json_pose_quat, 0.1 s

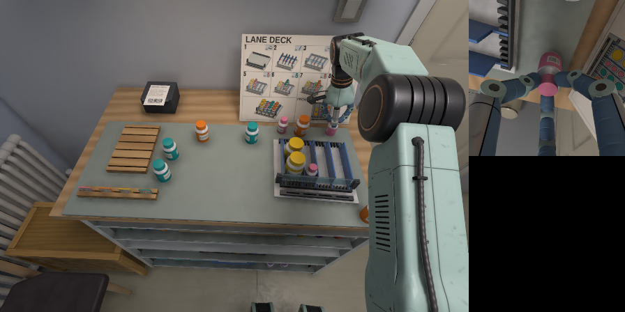R 630 -105 937, -8 -20 -98, 95 -31 -1, 19, tips 0 -16 147, 16 9 146, -15 9 147. Base. Head 3 54. Camera 46 214 1512, 59 3 -81, 5 -100 0
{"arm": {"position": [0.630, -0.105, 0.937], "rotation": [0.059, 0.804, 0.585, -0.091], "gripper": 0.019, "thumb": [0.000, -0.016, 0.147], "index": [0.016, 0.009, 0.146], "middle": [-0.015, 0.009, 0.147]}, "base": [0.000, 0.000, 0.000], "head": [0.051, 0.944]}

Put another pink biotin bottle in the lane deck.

{"arm": {"position": [0.630, -0.105, 0.950], "rotation": [0.058, 0.809, 0.578, -0.091], "gripper": 0.004, "thumb": [0.000, -0.007, 0.142], "index": [0.006, 0.004, 0.141], "middle": [-0.004, 0.002, 0.141]}}
